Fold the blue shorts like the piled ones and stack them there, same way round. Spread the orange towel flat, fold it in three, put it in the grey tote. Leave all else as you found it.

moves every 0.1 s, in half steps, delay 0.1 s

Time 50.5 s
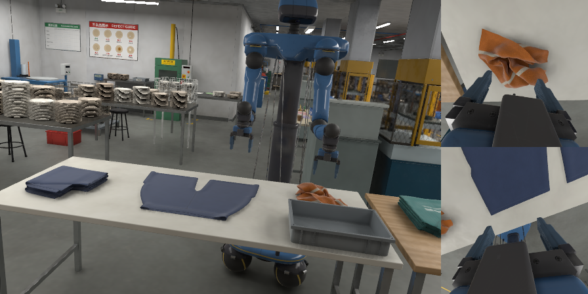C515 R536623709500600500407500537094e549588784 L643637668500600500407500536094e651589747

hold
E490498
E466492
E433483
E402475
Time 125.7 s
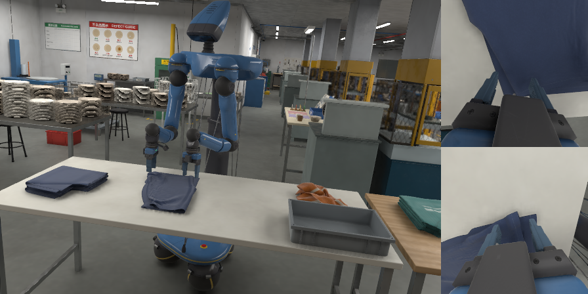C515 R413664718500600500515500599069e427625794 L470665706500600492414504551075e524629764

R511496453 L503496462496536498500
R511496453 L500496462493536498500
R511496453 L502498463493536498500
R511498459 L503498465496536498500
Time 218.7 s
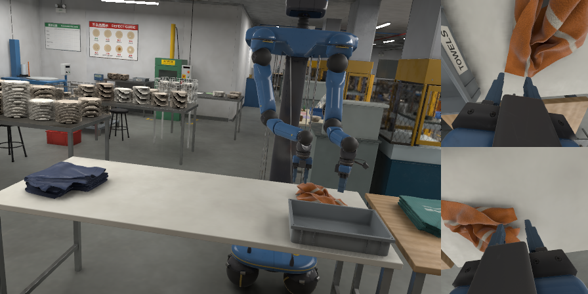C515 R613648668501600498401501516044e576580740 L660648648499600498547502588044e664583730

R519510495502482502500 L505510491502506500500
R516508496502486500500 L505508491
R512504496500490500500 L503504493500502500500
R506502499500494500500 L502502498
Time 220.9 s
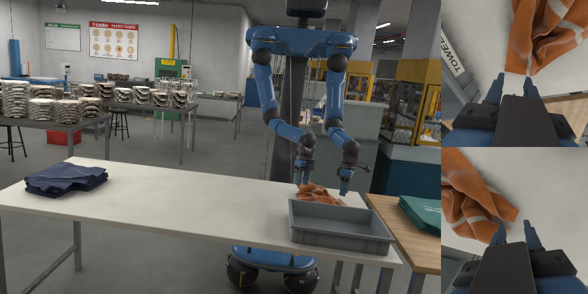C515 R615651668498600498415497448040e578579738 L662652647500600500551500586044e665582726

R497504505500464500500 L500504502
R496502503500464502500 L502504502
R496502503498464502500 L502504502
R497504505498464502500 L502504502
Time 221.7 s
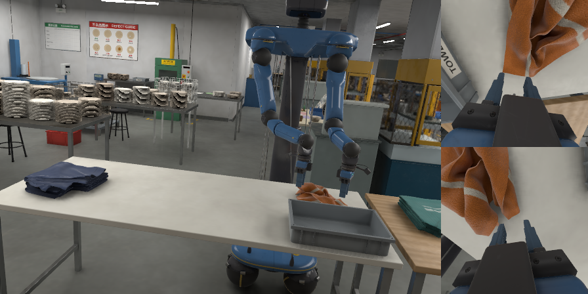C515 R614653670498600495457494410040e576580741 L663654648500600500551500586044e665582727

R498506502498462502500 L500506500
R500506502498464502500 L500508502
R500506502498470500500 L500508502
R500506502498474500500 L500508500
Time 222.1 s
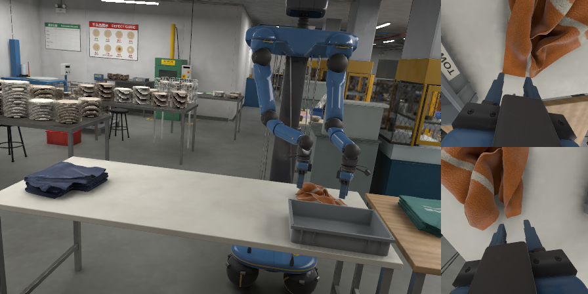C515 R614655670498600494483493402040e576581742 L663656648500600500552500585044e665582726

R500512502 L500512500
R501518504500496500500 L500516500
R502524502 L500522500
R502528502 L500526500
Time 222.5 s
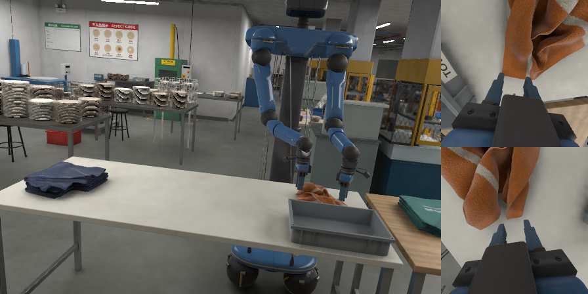C515 R614658671499600493493493401040e576581743 L663659647500600500552500585044e665582726

R502530502 L500528500
R502532502 L500528502
R502528502 L500526502
R502522502 L500520500
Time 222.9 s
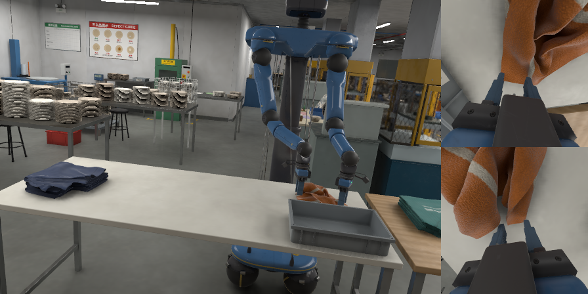C515 R614665671499600493492493401040e577580741 L663665648500600500552500585044e665581724

R502514500 L500512500
R500508500 L500508500
R500502500
hold
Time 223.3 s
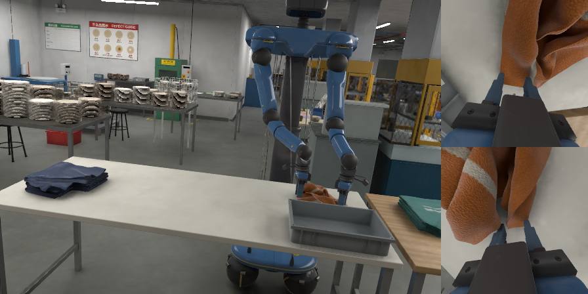C515 R615668671499600493492493401040e578579739 L663668648500600500552500585044e665581722

R500500500
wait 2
R500500500 L500502500
R500502500 L500504500
R500502500 L500504500
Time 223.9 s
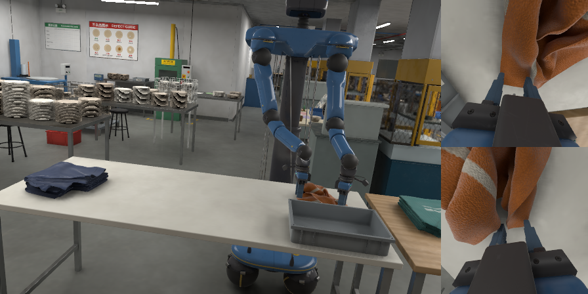C515 R615668671499600493492493401040e578579739 L663669648500600500552500585044e665581722

R500502500 L500504500
R500502500 L500504500
R500502500 L500504500
R500502500 L500504500
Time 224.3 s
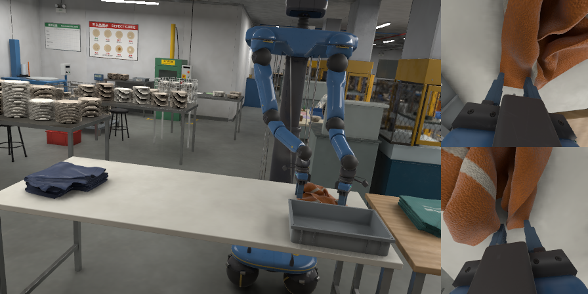C515 R615669671499600493492493401040e578579739 L663670648500600500552500585044e665580722

R500502500 L500504500
R500502500 L500504500
R498502502500500500496 L500502500500500498490
R498502502 L500500500500500498490
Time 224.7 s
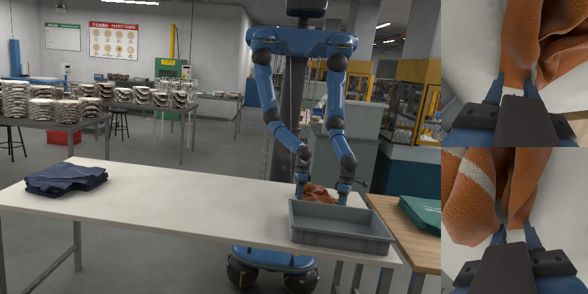C515 R615669671499600493492493401040e579579738 L663671648500600500552500585044e665580721

R500502500 L500502500500500500490
R500502500
R500502500 L500502502500500500496
R500504500
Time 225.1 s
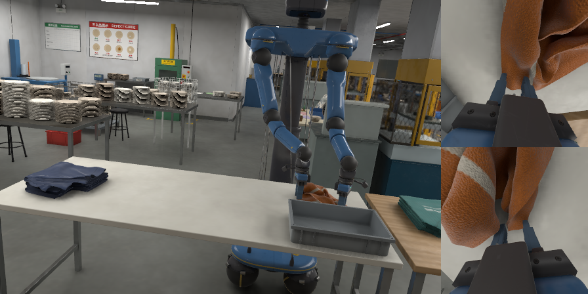C515 R614670671499600493492493401036e579578738 L663671647500600500552500585034e665580721

R500502500500500500493 L500504502500500500496
R500502500
hold
R500502500 L500504500
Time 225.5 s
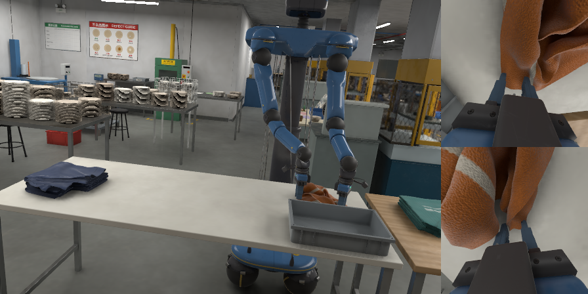C515 R614671671499600493492493401029e579578738 L663671648500600500552500585036e665580721

R500504500
hold
R500502500502500502494 L500504500500500500493
R500504500
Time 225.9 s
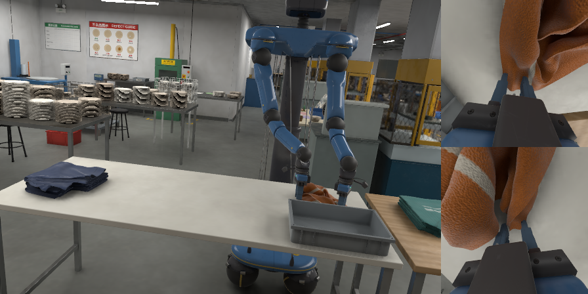C515 R614671671499600493492493401029e579578738 L663671648500600500552500585024e665580720

R500504500500500500500
hold
hold
hold
R500506500502500500494 L500506500500500500494
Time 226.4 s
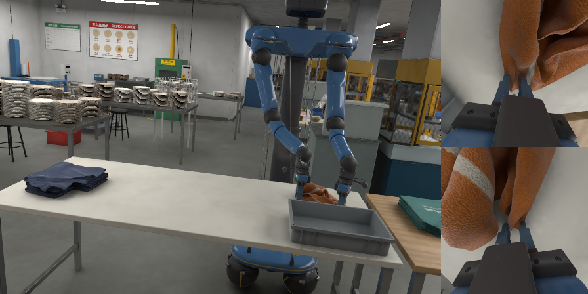C515 R615671671499600493492492401023e579578737 L663671647500600500552500585023e665580720

hold
L500504502
hold
hold
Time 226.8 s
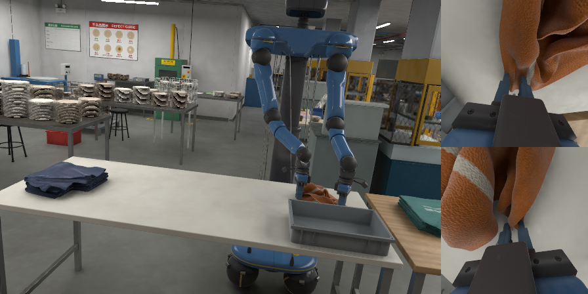C515 R615671670499600493492493401017e579578737 L663671648500600500552500585017e665580721

R498504502
R498504502500500502491 L500506500500500500491
R498506502500500502491 L500504500500500500491
R498506502502500500491
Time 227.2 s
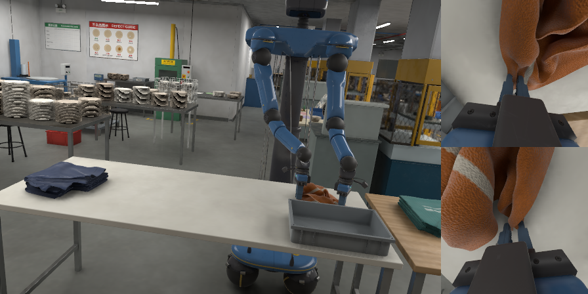C515 R615671670499600492492492401018e579578737 L663671648500600499552500585008e665580721

R498506502502500500494 L500506500
hold
hold
hold
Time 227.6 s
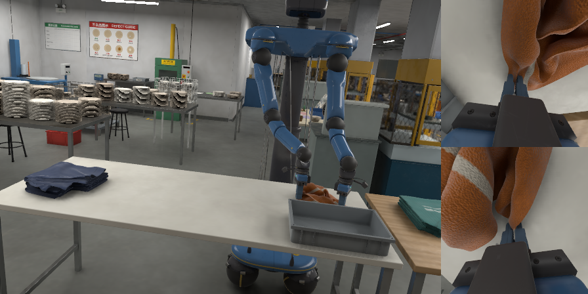C515 R615671670499600492492492401006e579578737 L663671648500600499552500585008e665580721

R498506502 L500504500
hold
hold
R498504502
hold
R498506502
hold
L500506500
hold
hold
L500504500
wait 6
L500506500
hold
L500504500
hold
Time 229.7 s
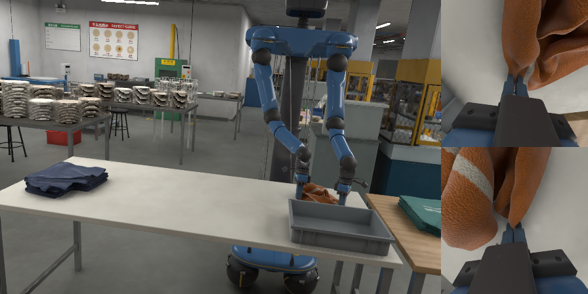C515 R615671670499600493492492401006e579578737 L663671648500600500552500585008e665580720

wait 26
R498502502 L500502500
R498498502500502502500 L500500502
R500494502500506502490 L502494502500498502500
R500486500500508500500 L502484502500496502495
R500478500500512500500 L500476500498494500500
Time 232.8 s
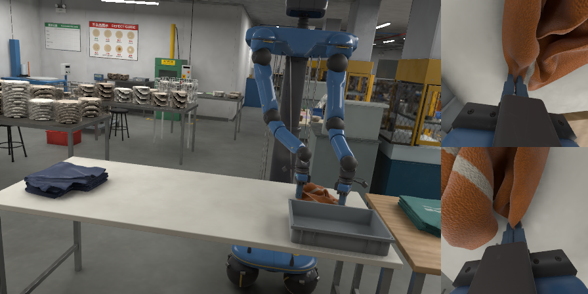C515 R614670671498600493490493401005e579578738 L663671648500600500552500586007e665581721

R498472500500514500500 L500472502496494501500
R498466500498516500500 L500466502496494503500
R498460498498520500500 L500458502496492503500
R498454498498524502500 L500454502496490503500
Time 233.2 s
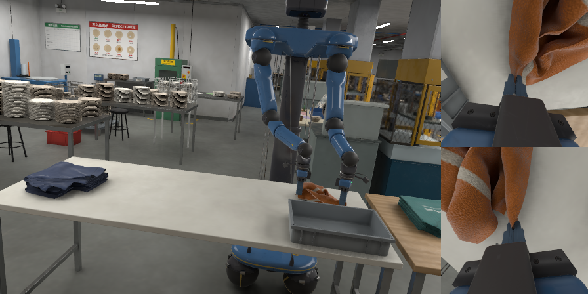C515 R614664670498600492480492402004e578580741 L663664648499600497548503588005e665582726

R498450498498526502500 L500450502496488503500
R495446497496518501500 L500444502494490503500
R493440495492510501500 L498440500492492503500
R491438495490504503500 L496438503491492505500
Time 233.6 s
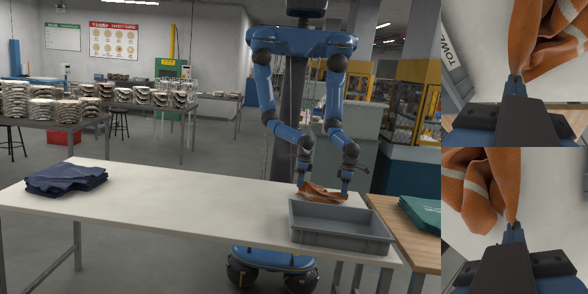C515 R614653670496599490464490407004e576581743 L663653648497600494541507591005e665584731

R489436494490498503500 L494436503489492506500
R485436494490494503500 L492436503488494504500
R483436494490494503500 L490436503488494504500
R481436493491494505500 L486438504488494504500
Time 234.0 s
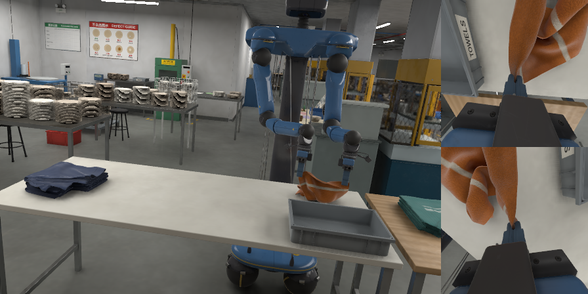C515 R611639669494598483465482408004e574583747 L662639649495599485536516592005e666585737

R478438491491494505500 L484438502490494503500
R476438491490494503500 L484438502491494505500
R476438491490494503500 L484438502489494506500
R476440491490494503500 L482440503488494504500
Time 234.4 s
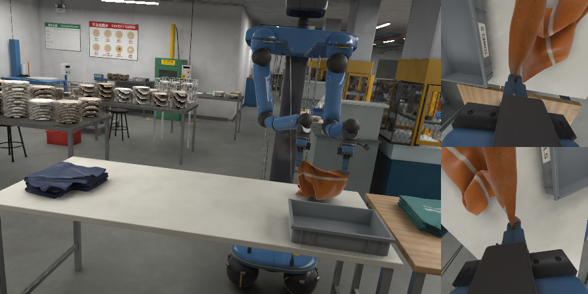C515 R606625667492597476470475408004e572584749 L659625650492597477531524592005e665586741

R474440492490494503500 L482440503488494504500
R474442492488496504500 L480442501488494504500
R474444492488496504500 L480444499488494504500
R470444490488496504500 L479444497488494504500
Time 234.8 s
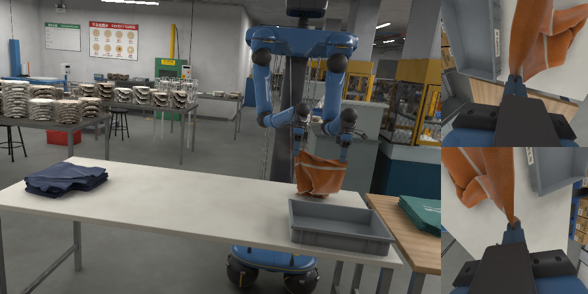C515 R600610665491594467475466409004e571584750 L654610650491594467525534591004e665586742

R470444490486496504500 L475444498486496504500
R468446489486496504500 L473444498486496504500
R466444489486496504500 L471444498486496502500
R464444489486496502500 L467446495486496502500
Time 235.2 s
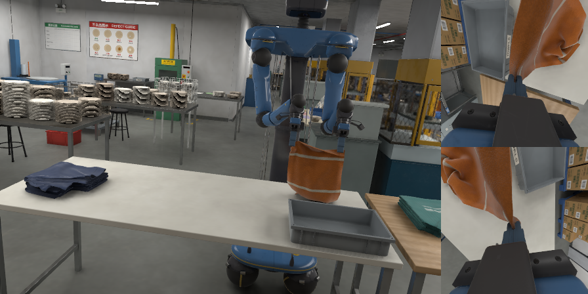C515 R594599663490591459479458412004e570584750 L650599650490591459521542588004e664586742

R462446488488496502500 L465448495488496504500
R459448486488496504500 L465446495488496504500
R459448486486496504500 L463448493486496502500
R457450486486496504500 L459450494486496502500
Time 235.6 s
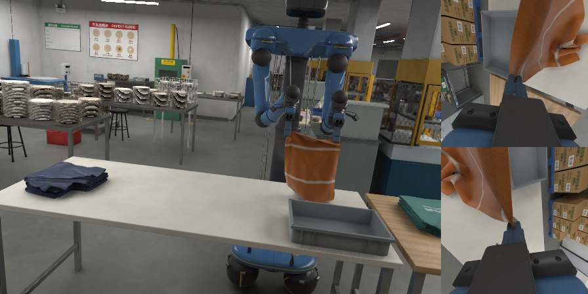C515 R586587660490586451482450415004e568584749 L642587649490586450518551584004e662586739

R457450486486496502500 L459450494486496504500
R458454488488496502500 L461454494488496504500
R460458490488496504500 L461458494490498501500
R464462489490498503500 L465462493490498501500
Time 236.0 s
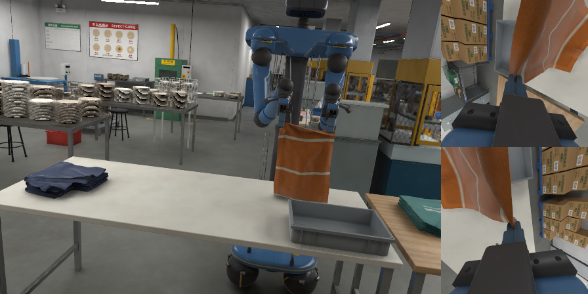C515 R576576657490581442486442420004e566583746 L633576647490581442514559580004e658585735

R468468489490498501500 L469468495490496503500
R473474492492498501500 L473474496492498503500
R477478493494498501500 L477478497492498501500
R481480495494498501500 L481480497494498501500
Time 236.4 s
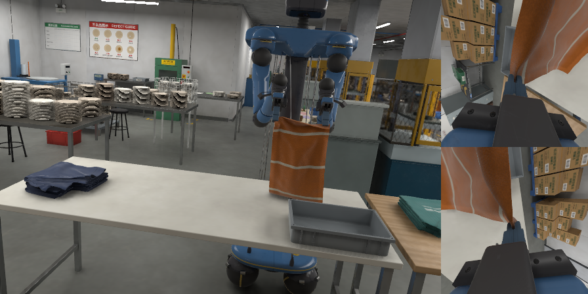C515 R569569655490577437488436424004e565583744 L626569646490577437512564576004e654583732

R485484496 L486484498
R491490497496500501500 L492492499498500500500
R496494499 L496496499496500501500
L498496498
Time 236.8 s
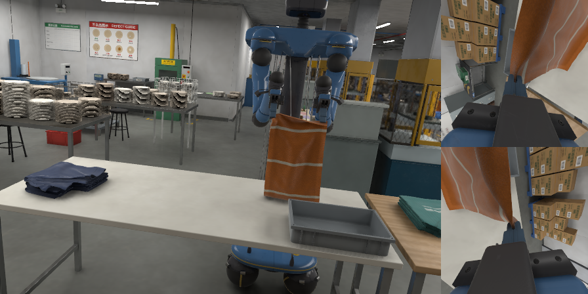C515 R566566654490575435489434426004e564583743 L623566645490575435511566574004e652582730

R500498500
hold
hold
hold
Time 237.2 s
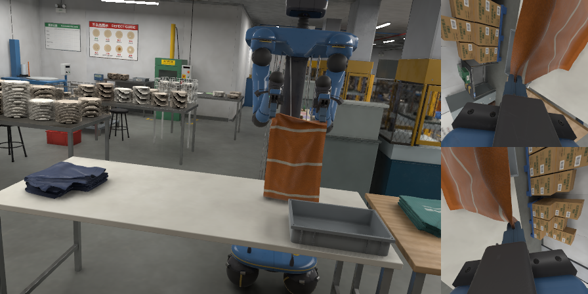C515 R565565654490575434489434426004e564583743 L622565645490574434511567574004e652582730

hold
hold
hold
L500500500
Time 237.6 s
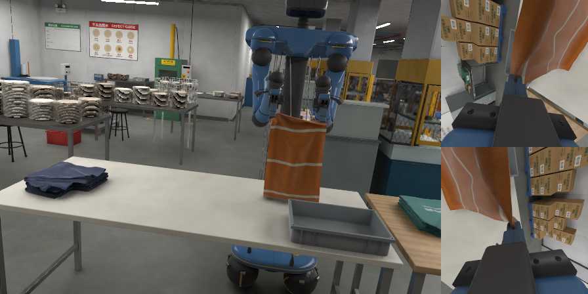C515 R565565654490575434489434426004e564583743 L622565645490574434511567574004e652582730

hold
hold
hold
hold
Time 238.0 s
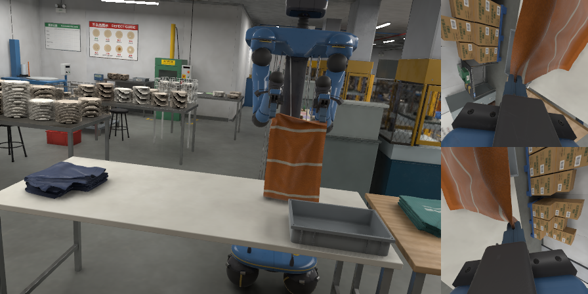C515 R565565654490575434489434426004e564583743 L622566645490574434511567574004e652582730

hold
hold
hold
hold
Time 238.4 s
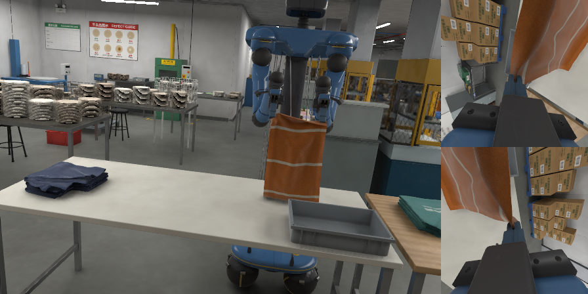C515 R565565654490575434489434426004e564583743 L622566645490574434511567574004e652582730

hold
hold
hold
hold
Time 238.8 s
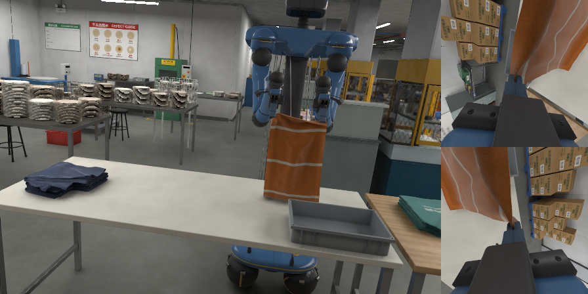C515 R565565654490575434489434426004e564583743 L622566645490574434511567574004e652582730

hold
hold
hold
hold
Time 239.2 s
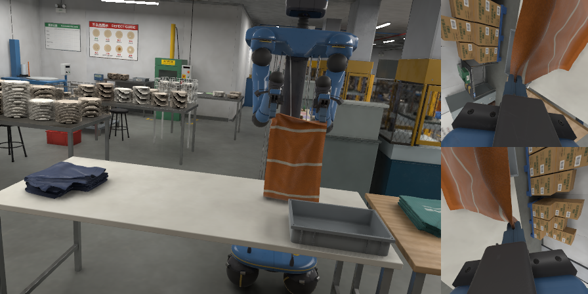C515 R565565654490575434489434426004e564583743 L622566645490574434511567574004e652582730

R500496500498498500500 L500496498
R500492498496498501500 L501490496498498500500
R497486494494500501500 L503484493494498501500
R497478490492500501500 L505478491490500501500
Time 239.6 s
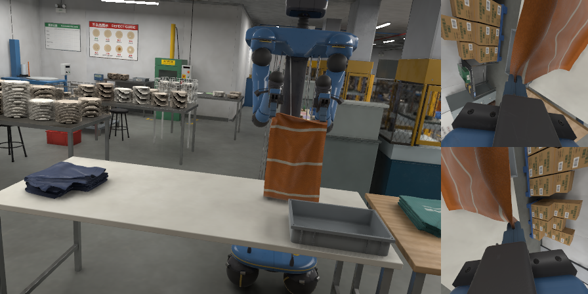C515 R565564653490574433490432427004e563583743 L622564644490574433511567573004e652582729

R498470486490500501500 L506472487490500501500
R498466484488500502500 L508466483488500502500
R498466484486500502500 L507464481486500502500
R496466484486500502500 L506464483486500502500
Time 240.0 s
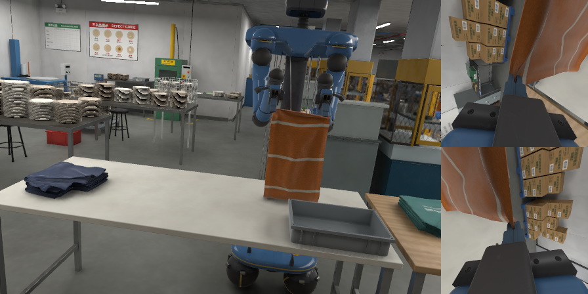C515 R565558650489568428491427432004e564582740 L624558641489568428510573568004e651581727

R496470486488500502500 L506470487488498502500
R497476490490500501500 L506476489490498501500
R497484494494500501500 L505482491
R497488496496500501500 L503490495496500501500
